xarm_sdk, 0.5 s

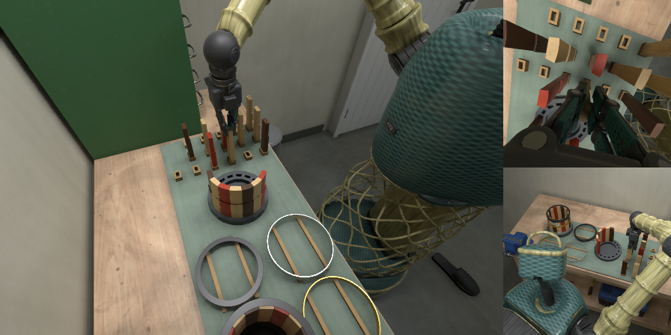R 711 -31 162, 0 0 -100, -95 -32 0, 13. Base. Camera 691 562 653, -6 -65 -76, -100 8 1
arm.set_servo_cartesian([711.3, -30.7, 162.2, -180.0, -0.1, -71.1])
arm.set_gripper_position(97)
base.move(0.0, 0.0, 0.0)

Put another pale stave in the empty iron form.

arm.set_servo_cartesian([665.2, 37.5, 222.1, -179.7, 0.1, -82.4])
arm.set_gripper_position(53)
